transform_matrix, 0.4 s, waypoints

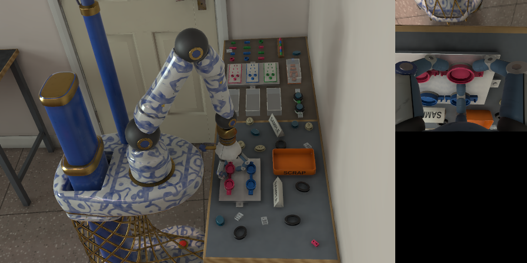R 314 104 774, -2 -2 -100, 49 87 -3, 45, tips 0 -31 133, 26 15 132, -26 15 132. Base. Camera 447 -1066 2035, -14 73 -67, 99 10 -11
matrix: -0.874 0.486 -0.016 0.314 0.487 0.873 -0.020 0.104 0.004 -0.025 -1.000 0.774; gripper: 0.045; thumb: 0.000 -0.031 0.133; index: 0.026 0.015 0.132; middle: -0.026 0.015 0.132
base: 0.000 0.000 0.000

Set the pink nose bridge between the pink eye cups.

matrix: -0.874 0.486 -0.016 0.315 0.487 0.873 -0.020 0.104 0.004 -0.025 -1.000 0.784; gripper: 0.046; thumb: 0.000 -0.032 0.133; middle: -0.027 0.016 0.132
